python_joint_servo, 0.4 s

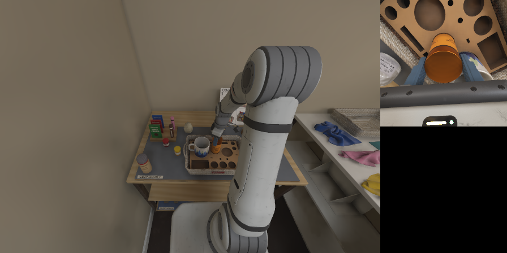R joints 4 19 123 -1 39 119, 481 -29 160, -1 -1 -100, -84 54 0, 58. Torso joints 553. Base. Camera 5 147 748, 71 -2 -70, -3 -100 0
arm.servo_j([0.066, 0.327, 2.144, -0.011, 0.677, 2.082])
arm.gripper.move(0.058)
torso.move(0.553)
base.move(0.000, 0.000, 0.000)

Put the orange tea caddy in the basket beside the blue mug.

arm.servo_j([0.066, 0.363, 2.156, -0.012, 0.629, 2.083])
arm.gripper.move(0.048)
